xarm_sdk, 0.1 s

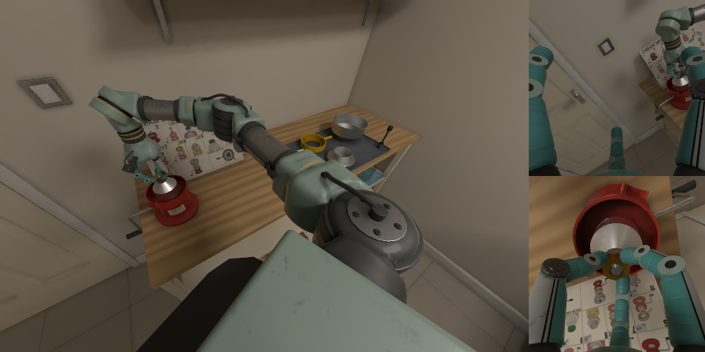R 615 -173 192, 0 -1 -100, 96 27 0, 24, tips 0 -20 146, 18 2 145, -13 17 145. L 441 188 517, 80 -60 -9, -60 -80 3, 142, tips 0 82 147, 71 -41 147, -71 -41 147. Base. Head -52 45. Camera 76 -62 615, 43 -56 -71, -79 -62 0
right.set_servo_cartesian([615.3, -173.0, 192.5, -179.8, 0.5, 105.7])
right.set_gripper_position(145)
right.move_thumb(0.0, -20.2, 146.1)
right.move_index(18.2, 2.4, 144.8)
right.move_middle(-13.2, 17.2, 145.1)
left.set_servo_cartesian([440.7, 187.5, 517.5, 159.8, -84.4, -16.4])
left.set_gripper_position(850)
left.move_thumb(0.0, 82.0, 146.6)
left.move_index(71.1, -41.0, 146.5)
left.move_middle(-71.1, -41.0, 146.5)
base.move(0.0, 0.0, 0.0)
head.move(-51.9, 45.1)

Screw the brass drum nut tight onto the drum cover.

right.set_servo_cartesian([616.4, -174.8, 194.2, -180.0, 0.5, 104.9])
right.set_gripper_position(113)
right.move_thumb(0.0, -21.2, 146.1)
right.move_index(19.2, 2.4, 144.8)
right.move_middle(-14.3, 17.2, 145.1)
left.set_servo_cartesian([440.5, 187.2, 517.6, 160.2, -84.4, -16.9])
base.move(-0.1, -0.1, 0.0)
head.move(-51.8, 45.1)
